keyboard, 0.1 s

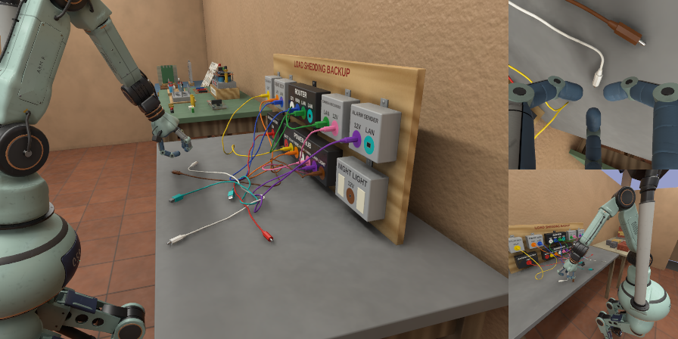R -256 358 1146, 44 87 21, -75 23 63, 27, tips 0 -21 133, 18 11 133, -19 11 133. Base. Camera 424, -1 35 93, 100 4 0

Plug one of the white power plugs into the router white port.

> i3 e5 j2
